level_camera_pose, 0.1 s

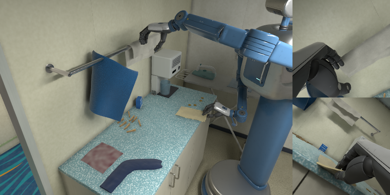R 491 1008 1440, -69 63 35, -56 -78 30, 1, tips 22 52 179, 30 75 180, 5 73 179, -18 70 173, -39 73 155. L 29 385 1314, -36 91 22, 77 42 -47, 62, tips 21 -24 177, 30 -108 178, 5 -108 178, -18 -109 173, -39 -112 155. Camera 1034, 0 51 86, 100 0 0
R623752610431563535444422530001t500500500i500500500m500500500r500500500l500500500 L507596579464591522577542453062t500500500i500500500m500500500r500500500l500500500

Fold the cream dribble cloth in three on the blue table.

R622750611438572532436431534000t501518495i499490497m501494497
